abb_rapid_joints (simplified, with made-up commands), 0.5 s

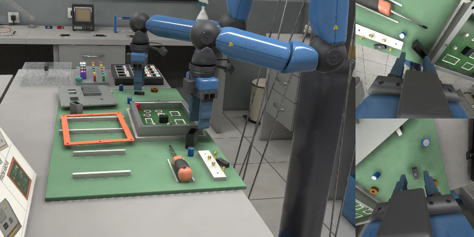R joints 14 2 94 0 -96 1, 436 -307 909, 0 0 -100, -27 -96 0, 46. L joints -6 -15 118 0 -103 18, 340 186 948, 0 -1 -100, 20 -98 1, 48. Torso joints 832. Base. Camera 637 1238 1342, -21 -92 -34, -98 21 5
T_ROB_R: MoveAbsJ [14.4,1.9,94.3,0.0,-96.4,1.2], v10, fine, tool0;
T_ROB_R: g_MoveTo 46.0;
T_ROB_L: MoveAbsJ [-6.3,-14.7,117.9,0.3,-103.1,17.9], v10, fine, tool0;
T_ROB_L: g_MoveTo 48.3;
Set_torso [831.7];
Set_base [0.0,0.0,0.0];

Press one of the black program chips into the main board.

T_ROB_R: MoveAbsJ [14.4,1.9,94.3,-0.1,-96.4,1.3], v10, fine, tool0;
T_ROB_L: MoveAbsJ [18.4,-19.9,119.6,-0.1,-99.7,0.5], v300, fine, tool0;
Set_base [0.0,-0.1,0.0];
